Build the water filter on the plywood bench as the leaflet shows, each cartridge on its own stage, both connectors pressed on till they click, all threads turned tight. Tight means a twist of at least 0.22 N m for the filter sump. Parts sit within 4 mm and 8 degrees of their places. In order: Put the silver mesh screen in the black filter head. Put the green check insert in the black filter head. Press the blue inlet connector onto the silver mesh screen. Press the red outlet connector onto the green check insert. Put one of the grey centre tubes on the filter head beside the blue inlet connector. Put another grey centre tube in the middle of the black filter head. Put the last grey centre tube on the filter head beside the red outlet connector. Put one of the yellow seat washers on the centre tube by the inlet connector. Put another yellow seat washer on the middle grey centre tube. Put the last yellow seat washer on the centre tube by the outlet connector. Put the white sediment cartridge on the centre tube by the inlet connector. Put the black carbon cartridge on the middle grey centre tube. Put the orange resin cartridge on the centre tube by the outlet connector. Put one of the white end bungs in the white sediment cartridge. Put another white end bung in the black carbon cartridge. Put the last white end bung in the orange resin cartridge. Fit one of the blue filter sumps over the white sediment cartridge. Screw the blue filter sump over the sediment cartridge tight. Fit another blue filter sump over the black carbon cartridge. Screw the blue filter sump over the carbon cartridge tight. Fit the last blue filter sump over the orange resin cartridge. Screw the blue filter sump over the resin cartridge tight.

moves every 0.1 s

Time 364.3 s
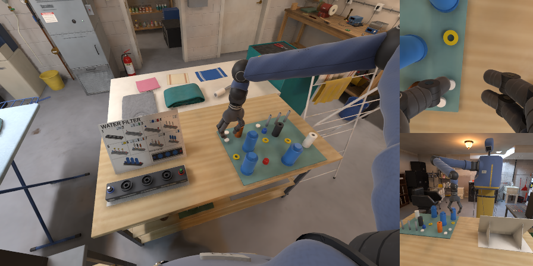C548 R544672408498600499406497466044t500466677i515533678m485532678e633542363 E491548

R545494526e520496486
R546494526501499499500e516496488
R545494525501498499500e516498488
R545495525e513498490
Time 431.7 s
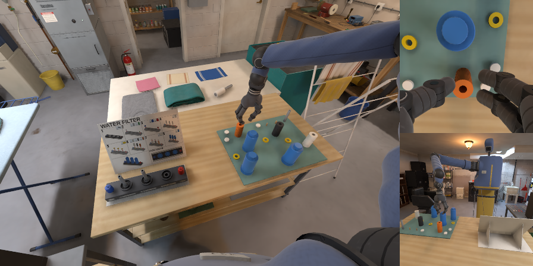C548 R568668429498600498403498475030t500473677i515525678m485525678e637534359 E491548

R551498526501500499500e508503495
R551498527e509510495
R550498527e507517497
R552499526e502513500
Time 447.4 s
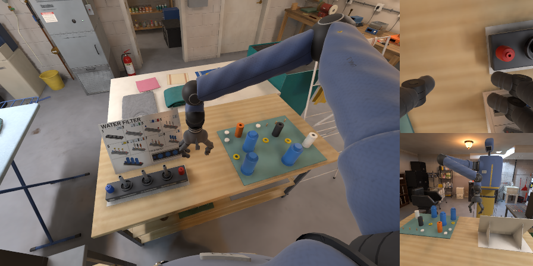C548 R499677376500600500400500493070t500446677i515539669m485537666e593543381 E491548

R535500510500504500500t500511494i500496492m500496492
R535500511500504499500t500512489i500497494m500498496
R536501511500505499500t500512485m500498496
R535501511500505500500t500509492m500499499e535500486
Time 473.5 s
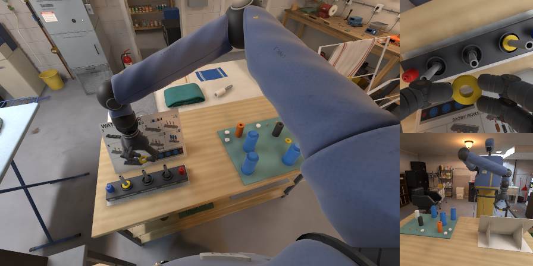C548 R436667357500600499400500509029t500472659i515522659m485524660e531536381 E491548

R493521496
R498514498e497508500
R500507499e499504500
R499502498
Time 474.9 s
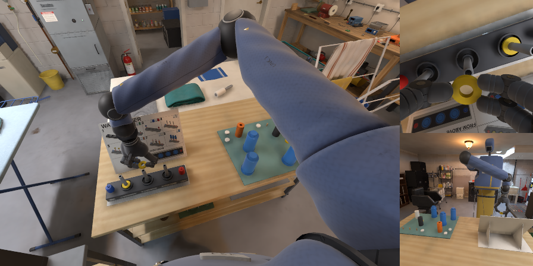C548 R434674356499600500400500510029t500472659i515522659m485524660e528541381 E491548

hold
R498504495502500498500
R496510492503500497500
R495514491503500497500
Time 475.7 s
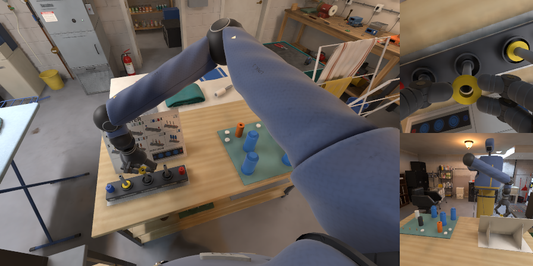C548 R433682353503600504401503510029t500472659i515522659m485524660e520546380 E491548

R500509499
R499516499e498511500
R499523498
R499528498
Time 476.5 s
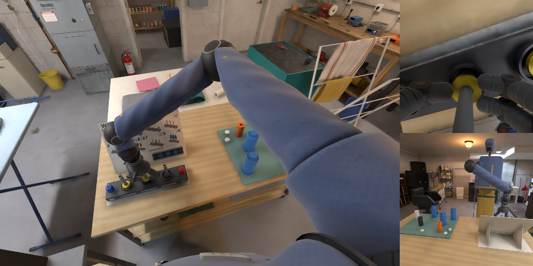C548 R433701352504600504401503510029t500472659i515522659m485524660e517559378 E491548

R500508499
R499503499
hold
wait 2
R500499499t500502500i500499500m500499500
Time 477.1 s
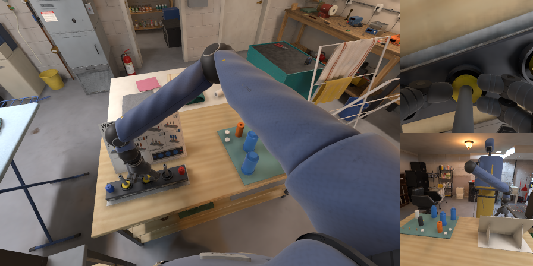C548 R433704353503600504401503510029t500472659i515522659m485524660e516561378 E491548

Rt500500501i500499500m500499500
Rt500498500i500502500m500502500
Rt500497500i500503500m500503500
Rt500494499i500508500m500507500
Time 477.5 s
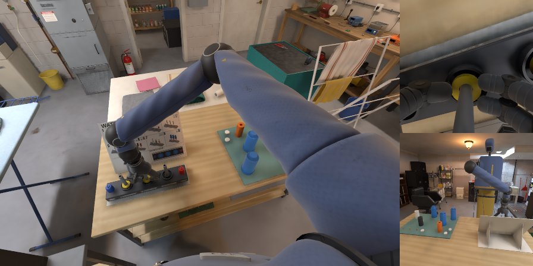C548 R433704353503600504401503510031t500471659i515523659m485525660e517561378 E491548

Rt500494500i500510501m500508500
hold
Rt500498500m500504500
hold
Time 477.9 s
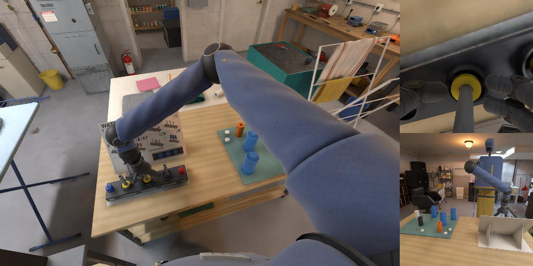C548 R433704353503600504401503510046t500465659i515533660m485533660e517561378 E491548

hold
R499493498t500499500i500502500m500501500
R499485498
R500475499
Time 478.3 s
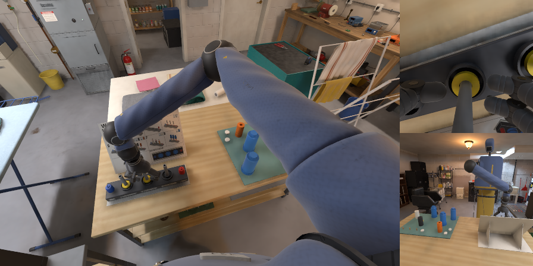C548 R433699352503600504401503510048t500464659i515534660m485534660e517559378 E491548

R501465499
R503454501
R508449502e513461503
R518451505499499499500e522460504
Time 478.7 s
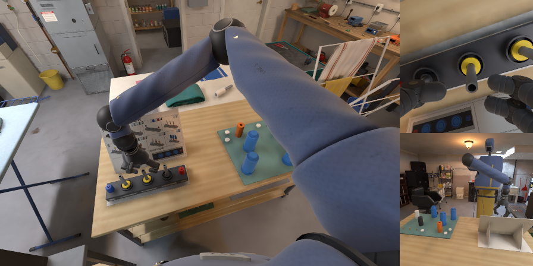C548 R436680354503600505400502510048t500464659i515535660m485534660e522546380 E491548

R529458509e535467506
R541468513499498500500e547476507
R549475517e556479507
R554484518499498499500e558485505
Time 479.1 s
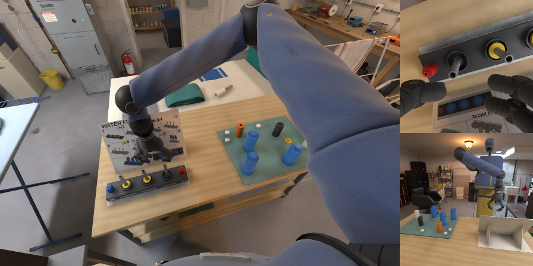C548 R451668359502600504400502508048t500464659i515535660m485534660e542533383 E491548

R555490518499498499500e557489502
R554496518e556494500
R554499518500498499500e557495498
R555501518e558499496
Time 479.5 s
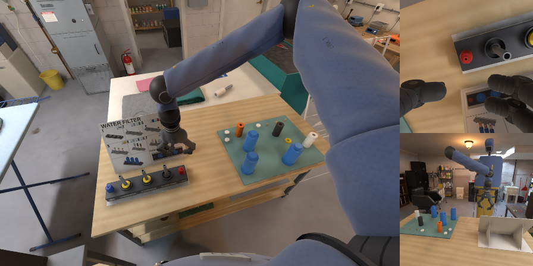C548 R479665369502600503400502504048t500464659i515535660m485534660e567528383 E491548

R556502518500498500500e561500493
R556502518499498500500e558500490
R554502518499498499500e555500488
R555502519500498499500e556499485
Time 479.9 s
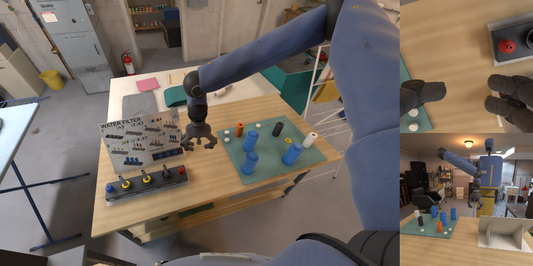C548 R503667378502600502400502501048t500464659i515535660m485534660e592528379 E491548

R554502518500498500500e553502483
R555502518e552502481
R555501518500499499500e551500479
R555502518500498499500e548502478
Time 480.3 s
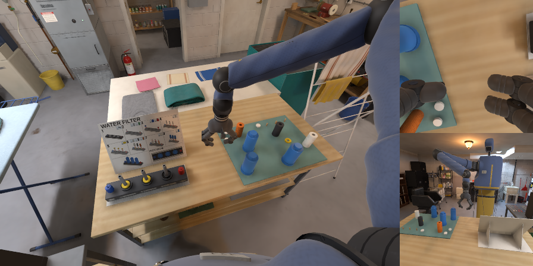C548 R528668386501600502400501498048t500464659i515535660m485534660e616528370 E491548

R554502518500498500500e547503476
R555502518500498500500e544503475
R555501518500498499500e541505475
R555501518500498499500e543516473
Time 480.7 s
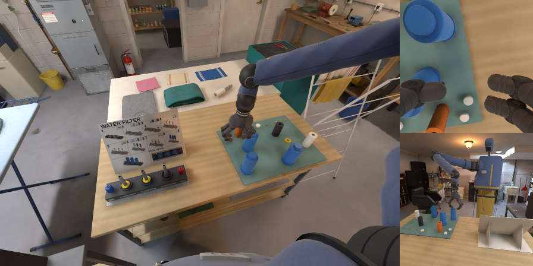C548 R552670395501600501400501495048t500464659i515535660m485534660e636529359 E491548

R553502517e546528470
R554502518500499500500e540527471
R555502518500498500500
R555501518500498499500
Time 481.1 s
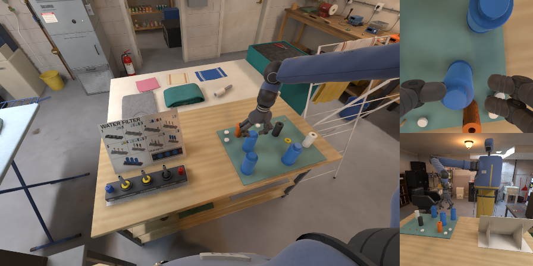C548 R577672404500600501400500492048t500464659i515535660m485534660e653538347 E491548

R554501517501498499500
R555501518501498499500e519502480
R555502518500498499500e516503483
R555502518500498500500e513503485
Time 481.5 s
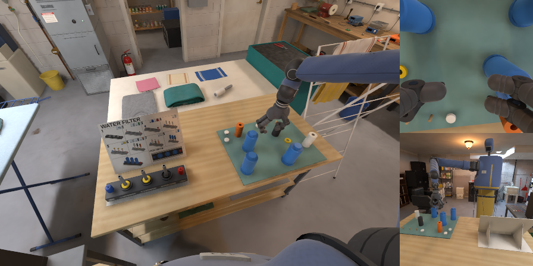C548 R601673413500600500401500489048t500464659i515535660m485534660e662540337 E491548

R554504517
R554506518500499499500
R553510517500498499500
R551516517501498499500e501508500
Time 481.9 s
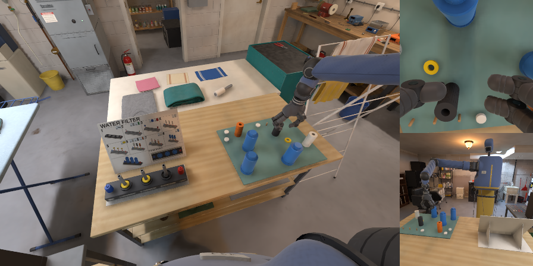C548 R625677421499600500401499486048t500464659i515535660m485534660e666541333 E491548

R550522516501498499500e496510506
R542530514e494515509
R534537511501499500500
R523538507e493528510
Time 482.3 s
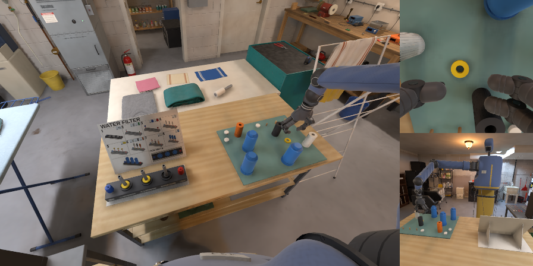C548 R642690427499600499401499484048t500464659i515535660m485534660e664547335 E491548

R512533503e494528508
R504522500501500499500
R500511499
R498506499
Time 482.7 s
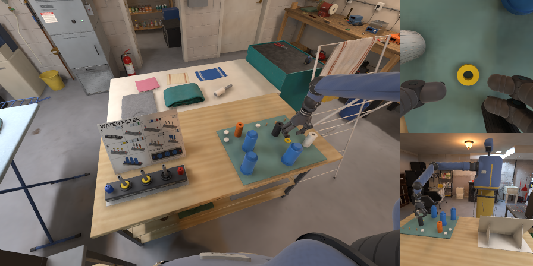C548 R646701428500600499401499484048t500464659i515535660m485534660e663554337 E491548

R498505498
R498502499
hold
hold
hold
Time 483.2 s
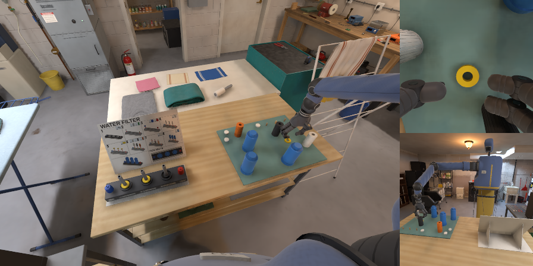C548 R646703428500600500401500484048t500464659i515535660m485534660e662555337 E491548

hold
hold
R499497499
hold
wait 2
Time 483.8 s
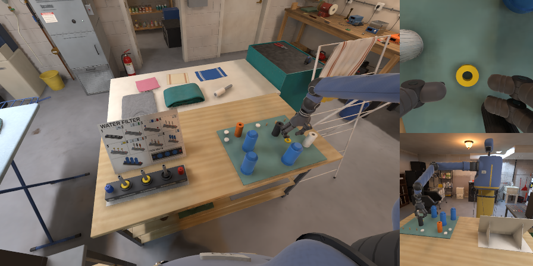C548 R646702428500600500401500484048t500464659i515535660m485534660e662555337 E491548

R498503499
R498510499
R498517499
R498521499
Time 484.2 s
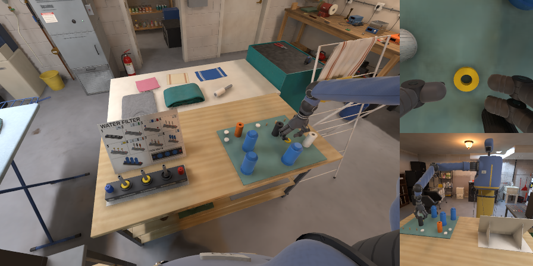C548 R645709429500600500401499484048t500464659i515535660m485534660e661558339 E491548

R499519499
R500514498
R499509498
R499506498
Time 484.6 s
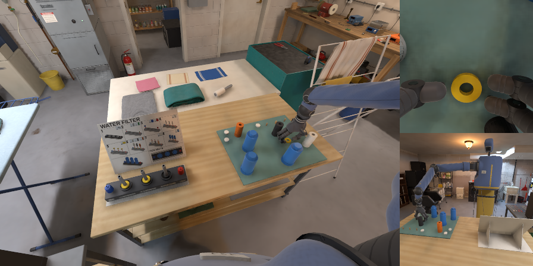C548 R645715428500600500401500484048t500464659i515535660m485534660e659562341 E491548

hold
hold
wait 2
Rt500505500i500495500m500496500
hold
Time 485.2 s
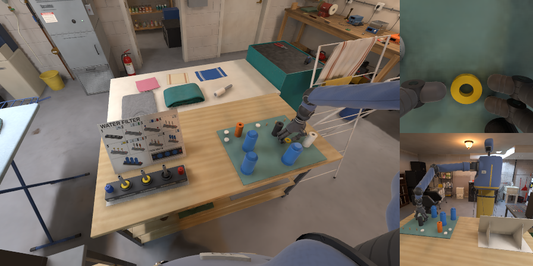C548 R645716428500600500401500484047t500465659i515534660m485534660e659563341 E491548

Rt500504500i500495500m500495500
Rt500506500i500495500m500495500
Ri500495500m500495500
Ri500495500m500495500
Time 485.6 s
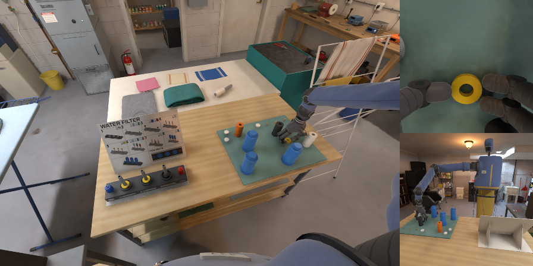C548 R645716428500600500401500484033t500472659i515527660m485527660e659563341 E491548

Rt500502500i500495500m500495500
Rt500502500i500495500m500495500
Rt500498500i500495500m500500499
Rt500500499i500499500m500499499
Rt500502498i500499499m500498499
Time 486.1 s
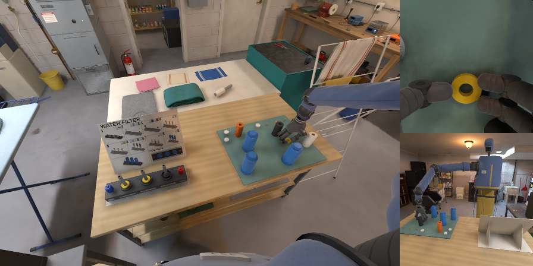C548 R645716429500600500401500484029t500472659i515523661m485524660e659563341 E491548

Rt500502499i500501499
Rt500503499i500499499
Rm500497500
Rt500502500
Rm500497499
hold
R500495499
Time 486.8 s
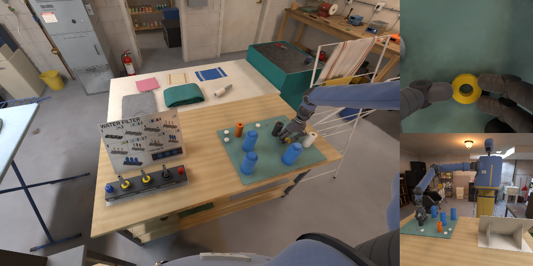C548 R645716429500600500401500484029t500472659i515523660m485524660e659563341 E491548

R499487498
R498476498e502490499
R496466497e504484497
R490458495
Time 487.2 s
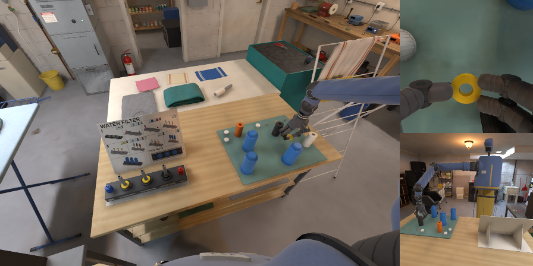C548 R644704428500600500401500484029t500472659i515522660m485524660e662557338 E491548

R482452493500501500500t500503499
R473452491500502500500i500498500m500496499
R466456488499502500500
R460462486499502500500e499485500
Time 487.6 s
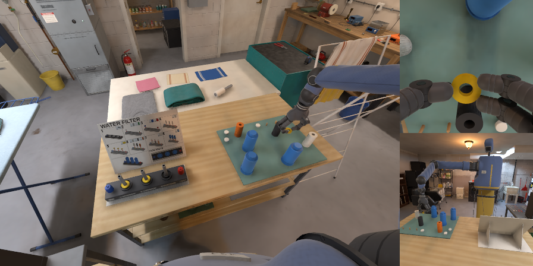C548 R632685424500600501401500486028t500472659i515522660m485524661e667549333 E491548

R456469484498502500500
R451474483499502500500
R449479483499503500500
R449483482499503500500e492495510
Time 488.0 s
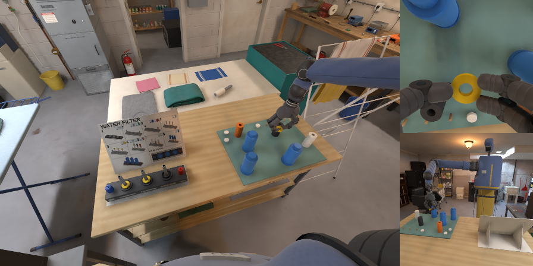C548 R611675417500600501400500490028t500472659i515522660m485523661e666545333 E491548

R448486482499503501500e489494513
R447489482499503501500e487496515
R446491482499502500500e484499518
R446493481499502500500e483500519
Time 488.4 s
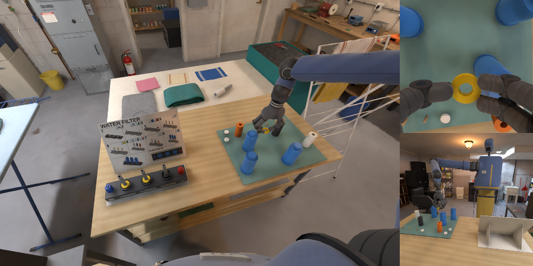C548 R588670409501600501400501494028t500472659i515522660m485523661e661542339 E491548

R446493481499503501500e481499520
R447495481500503501500e480500520
R447495481500503501500e478501521
R447494481e476501522
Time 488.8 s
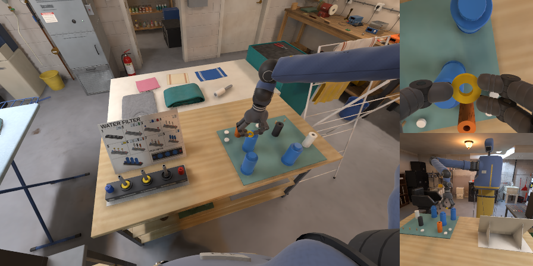C548 R565669401500600501400500499028t500472659i515522660m485523661e652542348 E491548

R447495481499502500500e472501524
R447496481500503500500e470502524
R446494481500503501500e469501523
R447494481499503501500e468501523
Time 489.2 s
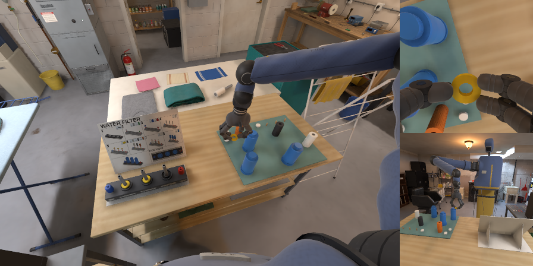C548 R542667393500600500400500503028t500472659i515522660m485523661e638540359 E491548

R447495481e466502523
R447495481500502500500e463502523
R447495481500503500500e462502522
R446495481500503501500e458501521
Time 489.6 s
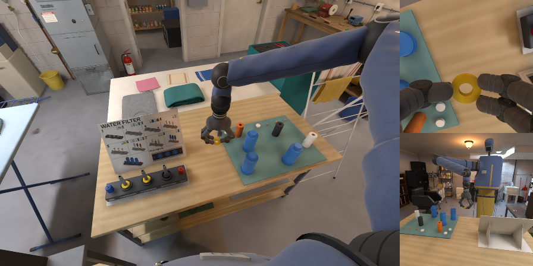C548 R522666386500600500400500507028t500472659i515522660m485523661e620540370 E491548

R447496481500503501500
R447495481500503501500e454500518
R447495481e449486516
R446494481500502500500e446484515
